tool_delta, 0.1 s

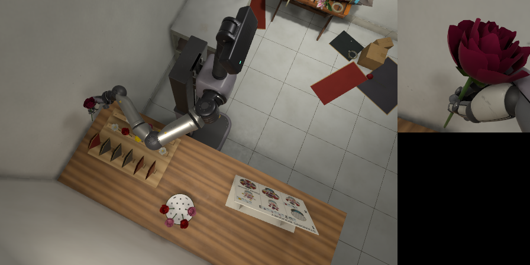R -540 1130 373, -45 64 -62, -86 -14 49, 0, tips 12 35 105, 17 43 106, 3 45 105, -11 38 102. Base. Camera 1427, 1 97 23, 100 -1 0

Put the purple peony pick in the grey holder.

R499501501t501509497i500496498m500497499r500500500 B508500500
